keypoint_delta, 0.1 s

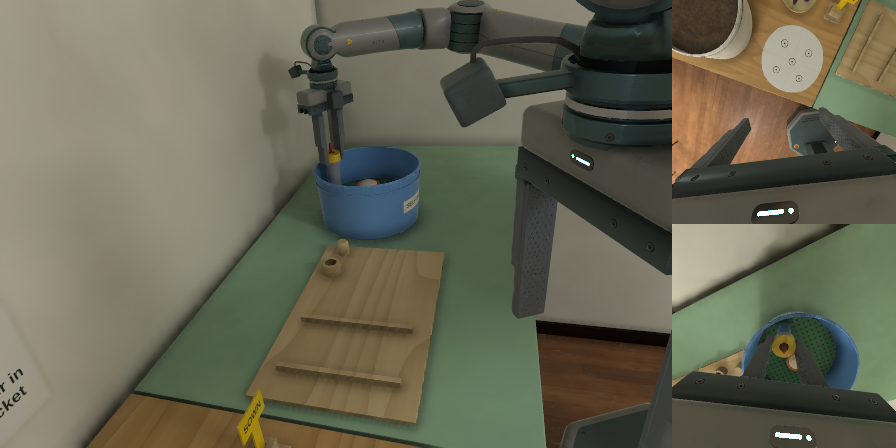R -53 411 1108, 0 100 0, 75 0 66, 40. L 145 258 249, 0 100 0, -20 0 98, 128. Base. Camera 574, -5 47 88, 99 10 0

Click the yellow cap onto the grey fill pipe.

R500499502492500492509500507 L499500501 B500500500
